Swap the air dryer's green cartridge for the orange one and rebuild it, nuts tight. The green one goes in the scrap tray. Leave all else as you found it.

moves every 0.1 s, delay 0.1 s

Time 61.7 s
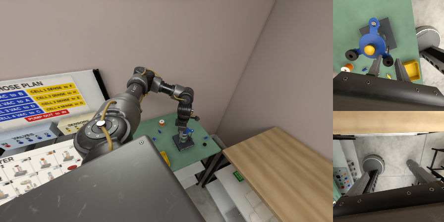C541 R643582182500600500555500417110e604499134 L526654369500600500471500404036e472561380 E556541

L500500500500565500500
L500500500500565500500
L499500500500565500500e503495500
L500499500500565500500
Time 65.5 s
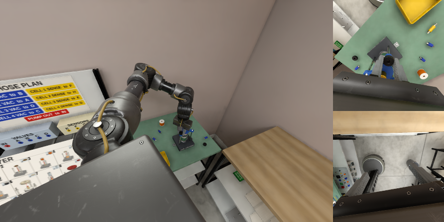C541 R643581182500600500555500417110e604499134 L526654369500600500409500542026e473557380 E556541

L500499498500435501500
L501499498500435501500e501503500
L501499498500436501500
L501499498500436500500
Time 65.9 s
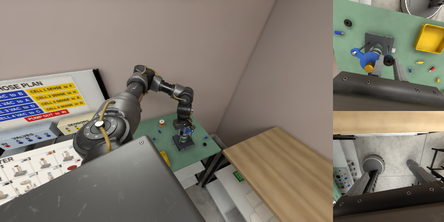C541 R643582181500600500555500417110e604499134 L526654369500600500410500457026e472559380 E556541

L501499498500435500500
L501499499500434500500e499501500
L501499499500435500500
L502499499500435500500
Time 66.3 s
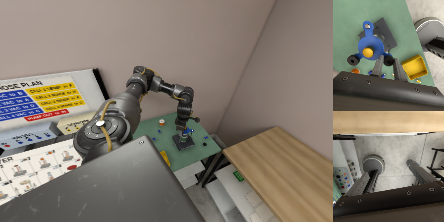C541 R643581182500600500555500417110e604499134 L525653368500600500474500404026e472560380 E556541

L502499499500435500500
L502499499500439500510
L502500500500459500500
L502500500500482500500
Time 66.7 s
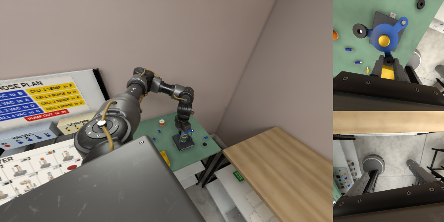C541 R643581182500600500555500417110e604499134 L525653368499600500556500417026e472562380 E556541

L500500500500496500500
L499500500500504500500
L499500500500524500500e501496500
L499500500500547500500
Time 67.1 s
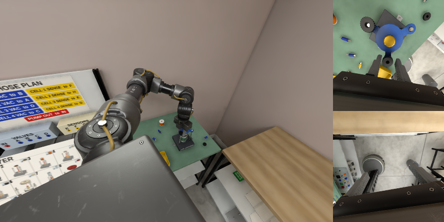C541 R643581182500600500555500417110e604499134 L526653369500600500568500426036e471563380 E556541

L500499500500561500500
L500500500500564500500e501496500
L501500500499565500500
L500500500499565500500
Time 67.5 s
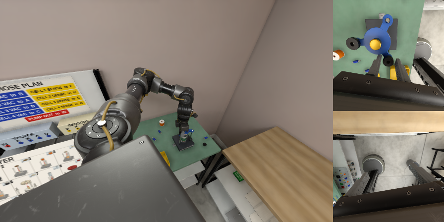C541 R643582182500600500555500417110e604499134 L526654369500600500503500400036e472562380 E556541

L499500500500565500500e501494501
Re497501501 L499499500500565499500
L500499500500565500500
L500499499500564500500
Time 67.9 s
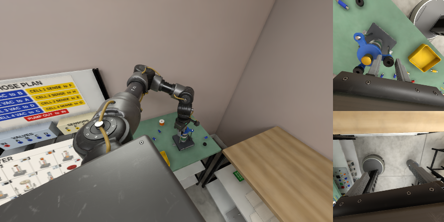C541 R643581182500600500555500417110e604499134 L526653369500600500425500434036e472558380 E556541

L500501499500564500500
L500500500500565500500
L500500500500565500500
L500500500500565500500e503494500
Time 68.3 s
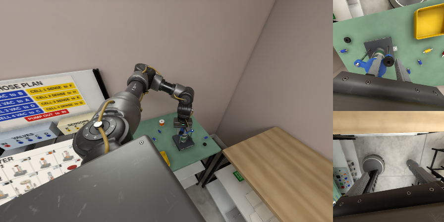C541 R643581182500600500555500417110e604499134 L526653369500600500401500515036e473558380 E556541

L500500500499565500500
L500499500499565500500
L500500500500565500500
L500500500500565499500e501494500
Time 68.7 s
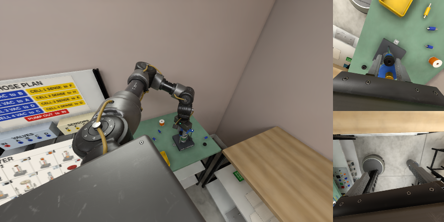C541 R643581182500600500555500417110e604499134 L526653369499600500448500585036e474556380 E556541

L500500500500565499500
L500499500500565500500
L499500500500564500500
L500500500500564500500e502494500
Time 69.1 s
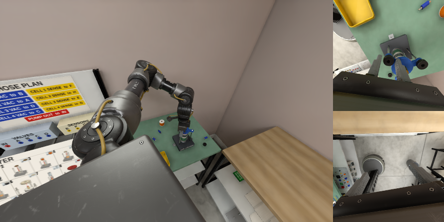C541 R643582182500600500555500417110e604499134 L526654369500600500532500595036e474554380 E556541

L500500500499565500500
L500500500500562500464
L500500500500541500500
L500500500500518500500
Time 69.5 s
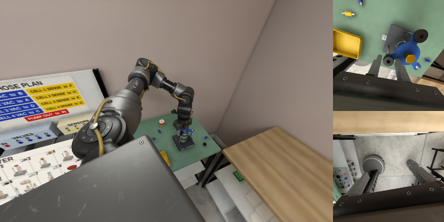C541 R643581182500600500555500417110e604499134 L526653369500600500593500538036e475552380 E556541

hold
hold
hold
L501499500500475500500
